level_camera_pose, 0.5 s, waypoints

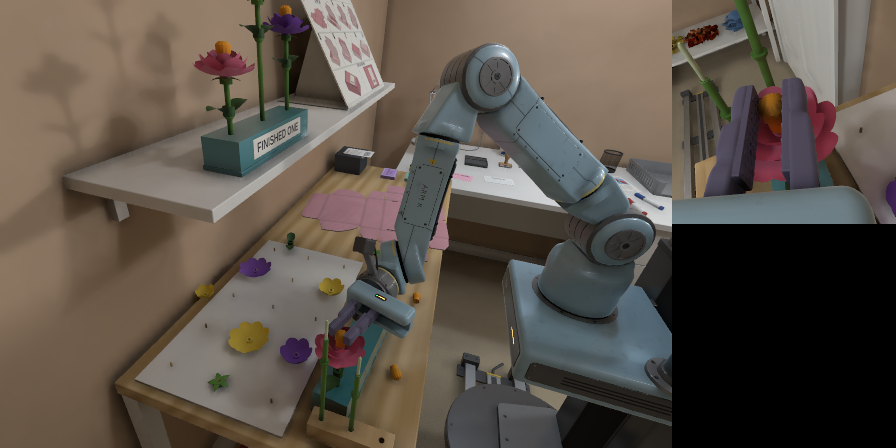R 25 379 366, -60 6 -80, -80 -2 60, 15. Base. Camera 535, 3 50 87, 100 -6 0
R506595341440506420420498560015 B500500500

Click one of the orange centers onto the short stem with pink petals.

R506597342440506420420499560009
